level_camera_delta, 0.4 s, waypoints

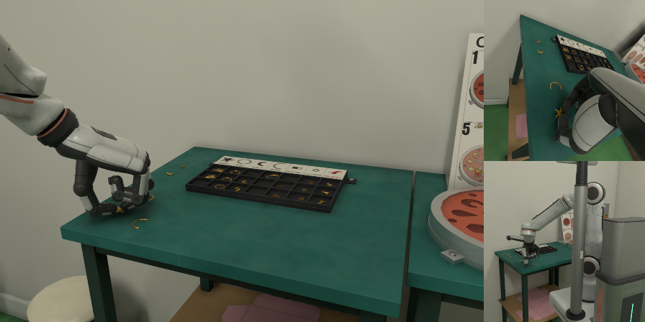R -231 346 685, -3 100 6, 86 -1 51, 0, tips 24 52 155, 26 79 157, 9 62 95, -14 58 85, -30 57 77. Base. Camera 1198, -1 34 94, 100 2 0

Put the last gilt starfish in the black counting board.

R550489530500492500500t501502499i500497499m500500501r499501500l500500501 B500500500
